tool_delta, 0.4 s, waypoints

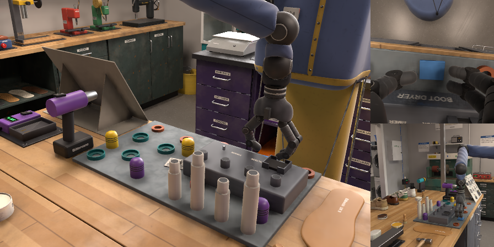R 250 502 955, 0 100 -1, 82 -1 -58, 53, tips 0 -38 162, 15 38 164, -15 37 164. Base. Camera 1428, 0 39 92, 100 0 0

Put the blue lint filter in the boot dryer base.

R502500531499500500500t500500499i500500500m500500500 B500500500
